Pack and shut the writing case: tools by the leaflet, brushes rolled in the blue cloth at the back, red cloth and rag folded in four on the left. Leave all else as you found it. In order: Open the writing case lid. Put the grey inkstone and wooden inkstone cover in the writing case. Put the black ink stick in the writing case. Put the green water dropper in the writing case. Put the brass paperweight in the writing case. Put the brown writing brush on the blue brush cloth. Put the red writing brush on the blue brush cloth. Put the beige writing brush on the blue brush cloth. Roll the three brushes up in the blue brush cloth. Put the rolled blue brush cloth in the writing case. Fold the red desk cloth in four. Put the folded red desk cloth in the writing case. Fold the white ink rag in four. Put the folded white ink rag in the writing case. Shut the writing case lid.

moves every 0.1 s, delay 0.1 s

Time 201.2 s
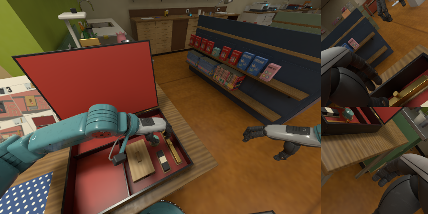C546 R589589292500600500429500571080t515499625i521594625m504594626e629512215 L500590301524597506412524458023t515472624i521434625m504434625e399570277 E494546

L489492498501496506500
L492495498501497505500
L496497498
hold
hold
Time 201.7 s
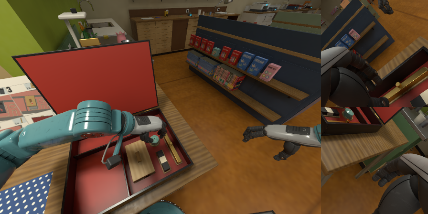C546 R589589292500600500429500571080t515499625i521594625m504594626e629512215 L496587300515598508413517454023t515472624i521434625m504434625e398566279 E494546

hold
R500497500 L500498500
R500491499e502494498 L500491500e503496496
R500482499e503487497 L500481499e505490492
R500475499501500500500e504482497 L500475499501500500500e505484492
R500474500e503482498 L500475499e505483493
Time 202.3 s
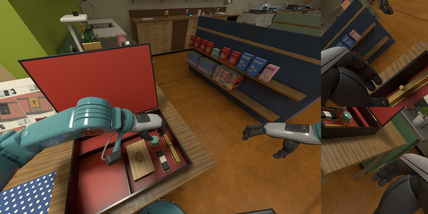C546 R589588294500600501429500571080t515499625i521594625m504594626e629514216 L495586302515598509413517454023t515472624i521434625m504434625e399569280 E494546

R500477501e503482499 L500476501e504483494
R500480501e503482501 L500479501e504483494
R500483500e503482502 L500483500e503485493
R500488500499500500500e504483504 L500489500499500500500e503488490
Re503490505 Le502495492
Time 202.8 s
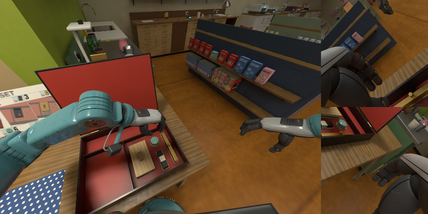C546 R588588298500600501429500571080t515499625i521594625m504594626e630515220 L495585307515598509413518454023t515472624i521434625m504434625e400571281 E494546

hold
hold
hold
hold
R500500508501503500500t500502500i500496500m500496500 L492499506500497500500
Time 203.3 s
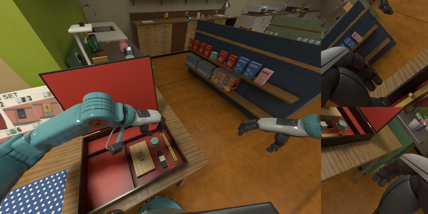C546 R588590299500600500429500571080t515499625i521594625m504594626e631515222 L495587308515598508413517454023t515472624i521434625m504434625e401572279 E494546

R500500518502506501500t500508500i500491500m500491500 L483499512499493501500
R499501526502508501500t500510500i500488500m500488500 L475500516498490501500
R499501530503510500500t500510500i500489500m500488500 L470500517498489501500
R498501533503512500500t500509500i500488500m500488500 L465500517499488501500
R496501534504513501500t500509500i500488500m500488500 L461500516498487501500
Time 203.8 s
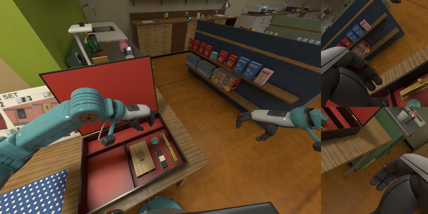C546 R588590311500600503440497580056t515510625i521581626m504581626e632517229 L483587315513599508421515441023t515472624i521434625m504434625e395570276 E494546

R493502532504514501500t500509500i500488500m500488500 L459499514498486501500
R491502530504514501500t500509500i500494500m500494500 L458499512498486502500
R489501528504514501500i500499500m500499500 L458500509498487502500
R489500527504514501500t501509498i500493498m500495498 L458500507498487501500
R489500526504514501500t500502500i500498500m500498500 L457500505498487501500
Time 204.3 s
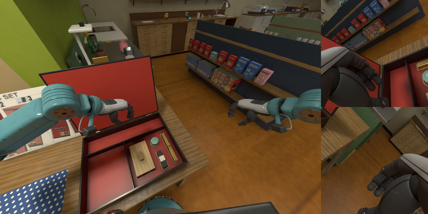C546 R583591327499600510461491592032t515522625i521569626m504569626e634527242 L461587321509599507437511423023t515472624i521434625m504434625e383566266 E494546

R489501524504514501500t500503500i500498500m500499500 L457500504499487502500
R489501522504514501500t500512497i500494498m500497499 L457500502499488502500
R488500520503514501500t500502500i500501500m500501500 L457499500498488501500
R487500518503514500500 L457500497498487501500
R487500515504514500500m500502501 L457500496498487501500
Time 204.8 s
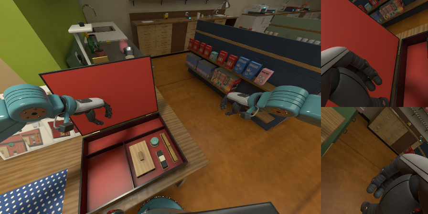C546 R578592340501599516486485598020t515530623i521564624m504566625e633541255 L438587322505600505457507410023t515472624i521434625m504434625e373559252 E494546

R489501509504514501500 L457500494498487501500
R491501504504514501500 L458500492498487502500
R492501500504513500500 L459500487498487502500
R492501498503513500500 L461500483498487501500
R492500496503512501500 L465499482498487501500
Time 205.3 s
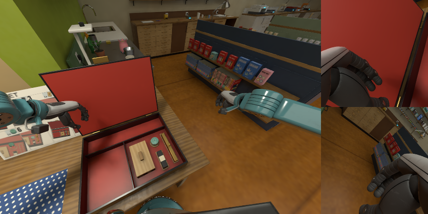C546 R573592343505597522511478597025t515527624i521567625m504567625e628552265 L416587317502600503479503402023t515472624i521434625m504434625e366548236 E494546

R492500496503511501500 L469499483498488501500
R493501497502509500500 L475500486499490501500
R495501497501507500500e493507510 L481500489499493501500
R497500498501504500500e496502506 L490500494
hold
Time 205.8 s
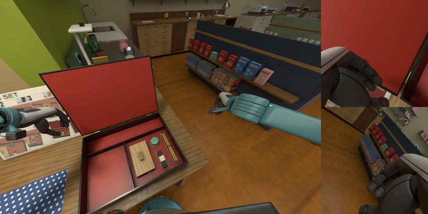C546 R569592341507597525527474593025t515527624i521567625m504567625e624558271 L402587310500600501497501400023t515472624i521434625m504434625e364533223 E494546

hold
hold
B499502501
B498509504
B495518508
R498499500 B492528512
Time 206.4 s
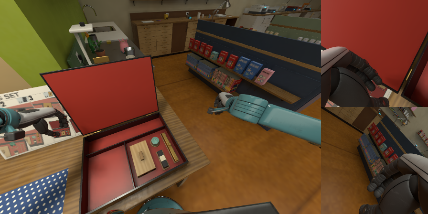C546 R569592341507597525528474592025t515527624i521567625m504567625e622559271 L402587310500600500497500400023t515472624i521434625m504434625e363532222 E494546

B490536516
B488544520
B486550523
B484556525
B483560526
